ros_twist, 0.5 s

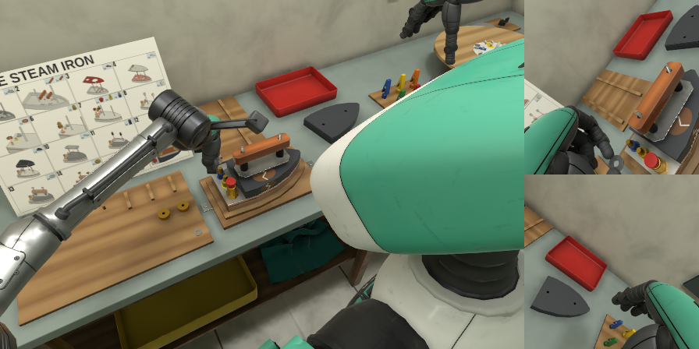R 382 -416 304, 0 0 -100, 98 -20 0, 96, tips 15 -12 123, 21 106 124, 4 106 125, -13 107 122, -28 104 102. L 501 26 167, 1 -1 -100, -79 61 -1, 4, tips 17 -33 107, 18 -59 108, 6 -44 67, -10 -41 60, -21 -41 54. Base. Camera 73 240 655, 53 -40 -75, -63 -78 -2

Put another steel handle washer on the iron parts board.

right_twist: {linear: {x: 0.000, y: 0.000, z: 0.000}, angular: {x: 0.00, y: 0.00, z: 0.00}}
right_gripper: {position: 0.096}
right_thumb: {thumb_x: 0.000, thumb_y: 0.000, thumb_z: 0.000}
right_index: {index_x: 0.000, index_y: 0.000, index_z: 0.000}
right_middle: {middle_x: 0.000, middle_y: 0.000, middle_z: 0.000}
right_ring: {ring_x: 0.000, ring_y: 0.000, ring_z: 0.000}
right_little: {little_x: 0.000, little_y: 0.000, little_z: 0.000}
left_twist: {linear: {x: -0.004, y: 0.164, z: -0.150}, angular: {x: 0.00, y: 0.01, z: 0.64}}
left_gripper: {position: 0.000}
left_thumb: {thumb_x: 0.000, thumb_y: 0.003, thumb_z: 0.000}
left_index: {index_x: 0.000, index_y: 0.001, index_z: -0.002}
left_middle: {middle_x: 0.000, middle_y: 0.000, middle_z: 0.000}
left_ring: {ring_x: 0.000, ring_y: 0.000, ring_z: 0.001}
left_little: {little_x: 0.000, little_y: 0.000, little_z: 0.000}
cmd_vel: {linear: {x: 0.000, y: 0.000}, angular: {z: 0.000}}
